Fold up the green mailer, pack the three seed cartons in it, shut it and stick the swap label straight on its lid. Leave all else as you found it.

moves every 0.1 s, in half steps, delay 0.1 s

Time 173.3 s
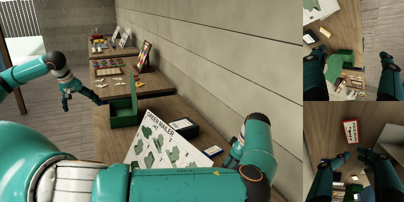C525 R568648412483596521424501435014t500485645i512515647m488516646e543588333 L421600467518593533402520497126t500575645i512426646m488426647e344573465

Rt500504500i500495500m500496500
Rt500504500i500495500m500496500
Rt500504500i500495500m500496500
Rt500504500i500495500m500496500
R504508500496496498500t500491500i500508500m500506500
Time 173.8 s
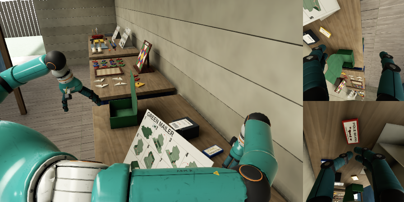C525 R568648412483596521424501435001t500491645i512508647m488511646e543588333 L421600467518593533402520497126t500575645i512426646m488426647e343573465

R513528499489488490500t500482500i500518500m500516500
R518544499486484488500t500475500i500526500m500523500
R512542500490490492500t500473500i500526500m500527500
R503534501t500479500i500522500m500522500
R499530498
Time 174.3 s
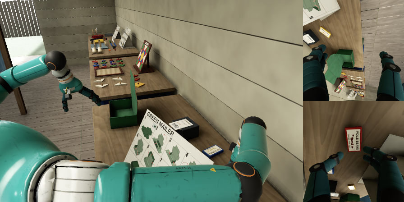C525 R571656411488598512430500429055t500462646i512535647m488536647e542591339 L421600467518593533402520497126t500575645i512426646m488426647e344573465

R500528500m500506500
R501526502
R500524500
R500522500
R500522500
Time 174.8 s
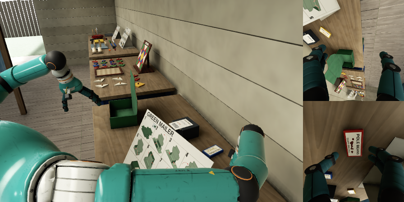C525 R571664411488598512430500429073t500454646i512544647m488545647e541594339 L421600467518593533402520497126t500575645i512426646m488426647e344573465

R500522500
R502520499t500501500i500499500m500499500
R500520500
R500522500
R500522500t500506500i500496500m500496500
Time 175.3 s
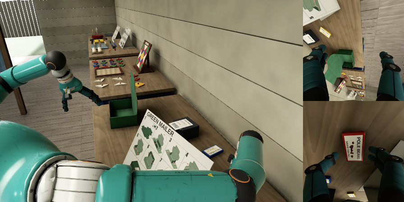C525 R571669411488598512430500429072t500455646i512544647m488544647e540597340 L421600467518593533402520497126t500575645i512426646m488426647e344573465

R500520500t500501500i500499500m500499500
R500522500t500507499i500494499m500494499
R500520500t500501500i500500499m500499500
R501514502t500506500i500496500m500495500
R501508502t500499500i500500501m500500501
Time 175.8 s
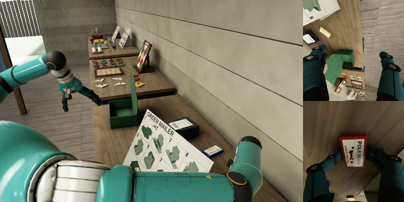C525 R571675411488598512430500429063t500460645i512540646m488540646e540600342 L421600467518593533402520497126t500575645i512426646m488426647e344573465

Rt500498500i500499501
Rm500501500
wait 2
R500504500t500501500m500499499
R500500500t500505500i500496500m500496500
Rt500512498i500491499m500491499
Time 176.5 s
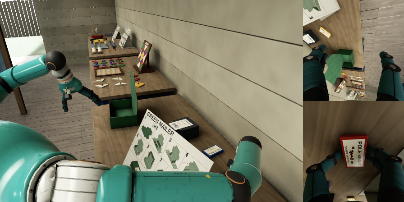C525 R571675411487599512430499429063t500459645i512540646m488539647e539600343 L421600467518593533402520497126t500575645i512426646m488426647e344573465

Rt500519496i500485498m500486498
Rt500520495i500483497m500484497
Rt500519496i500484498m500483497
Rm500483497
hold
hold
